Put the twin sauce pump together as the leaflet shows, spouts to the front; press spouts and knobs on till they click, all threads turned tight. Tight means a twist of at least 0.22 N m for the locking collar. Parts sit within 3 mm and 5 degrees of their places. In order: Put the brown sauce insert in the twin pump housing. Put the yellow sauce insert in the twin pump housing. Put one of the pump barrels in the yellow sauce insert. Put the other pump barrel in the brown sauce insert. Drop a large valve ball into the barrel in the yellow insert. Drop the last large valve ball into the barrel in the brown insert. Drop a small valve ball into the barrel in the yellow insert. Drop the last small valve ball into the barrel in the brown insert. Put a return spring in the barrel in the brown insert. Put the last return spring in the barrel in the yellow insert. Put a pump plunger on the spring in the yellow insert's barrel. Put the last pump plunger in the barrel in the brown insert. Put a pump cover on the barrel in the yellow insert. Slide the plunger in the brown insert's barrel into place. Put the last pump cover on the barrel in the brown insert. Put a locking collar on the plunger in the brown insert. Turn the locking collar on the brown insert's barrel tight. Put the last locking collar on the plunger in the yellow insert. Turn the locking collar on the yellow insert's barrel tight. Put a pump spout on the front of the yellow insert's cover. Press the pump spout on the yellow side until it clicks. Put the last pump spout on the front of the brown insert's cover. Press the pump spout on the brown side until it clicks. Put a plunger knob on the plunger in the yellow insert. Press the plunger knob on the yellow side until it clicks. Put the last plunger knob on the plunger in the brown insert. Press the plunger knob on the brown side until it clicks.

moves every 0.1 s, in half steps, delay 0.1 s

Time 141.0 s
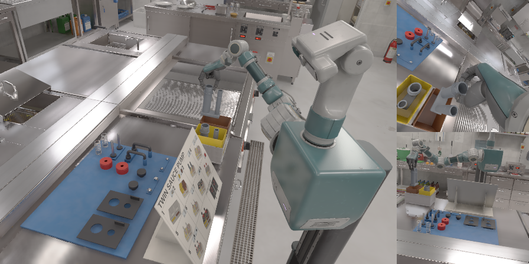C535 R528648554500600501404499529030t515524624i523568625m506569625r490543556l478542551e597641497

R527514501
hold
R500498497
hold
hold
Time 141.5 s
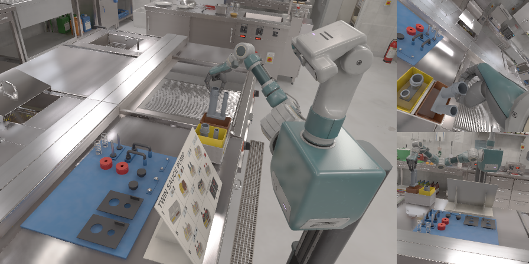C535 R531650555500600501404500529030t515524624i523568625m506569625r490543556l478542551e599643496

hold
hold
R496498496
R493498496
hold
hold
